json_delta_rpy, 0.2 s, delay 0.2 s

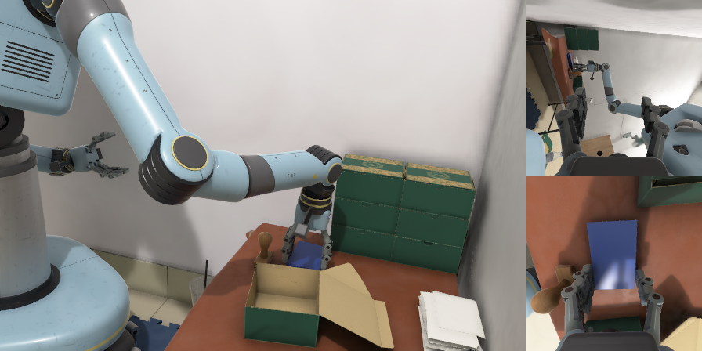R 445 -481 21, 6 11 -99, 47 -88 -7, 66. L 301 61 147, 33 -90 29, -10 27 96, 84. Camera -276 -1034 547, 67 65 -35, 71 -70 6

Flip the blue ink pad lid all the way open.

{"right": {"position": {"x": 0.2, "y": -0.6, "z": 1.1}, "rotation": {"roll": 1.6, "pitch": 1.2, "yaw": 0.1}, "grip": 0.48}}
